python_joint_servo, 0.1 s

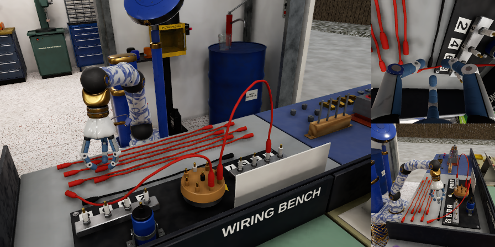R joints 12 23 -25 56 9 93 -15, 513 -237 119, 13 -10 -99, 94 -29 16, 38, tips 0 -27 147, 23 14 146, -23 13 146. Torso joints 267. Base. Camera 1258 -283 592, -82 36 -45, 42 91 -4
arm.servo_j([0.212, 0.409, -0.428, 0.980, 0.155, 1.616, -0.268])
arm.gripper.move(0.038)
arm.move_thumb(0.000, -0.027, 0.147)
arm.move_index(0.023, 0.014, 0.146)
arm.move_middle(-0.023, 0.013, 0.146)
torso.move(0.267)
base.move(0.000, 0.000, 0.000)

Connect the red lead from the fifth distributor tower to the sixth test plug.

arm.servo_j([0.246, 0.494, -0.466, 0.879, 0.155, 1.683, -0.160])
arm.gripper.move(0.037)
arm.move_thumb(0.000, -0.027, 0.146)
